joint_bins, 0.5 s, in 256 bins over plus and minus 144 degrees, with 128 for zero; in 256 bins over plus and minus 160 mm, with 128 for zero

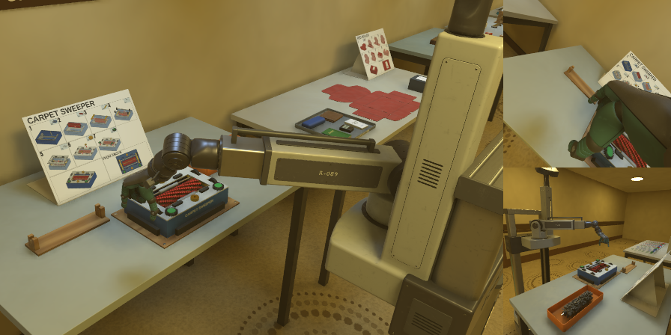R joints -42 93 81 -21 -62 37, 573 412 182, 1 0 -100, 98 17 1, 50, tips 15 0 122, 15 95 121, 7 36 86, -8 32 78, -18 32 70. Torso joints 710. Base. Camera -285 1101 912, 52 -71 -48, -78 -62 8

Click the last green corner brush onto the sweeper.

done
